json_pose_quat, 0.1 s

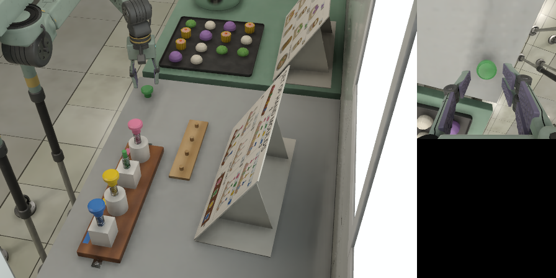R 540 107 68, 0 0 -100, -95 -30 0, 54. Base. Camera 1043 -1157 1081, -17 70 -69, 98 21 -2
{"arm": {"position": [0.540, 0.107, 0.068], "rotation": [0.001, 0.806, -0.591, 0.000], "gripper": 0.054}, "base": [0.000, 0.000, 0.000]}

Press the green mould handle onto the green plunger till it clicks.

{"arm": {"position": [0.540, 0.107, 0.039], "rotation": [0.000, 0.806, -0.591, 0.001]}}
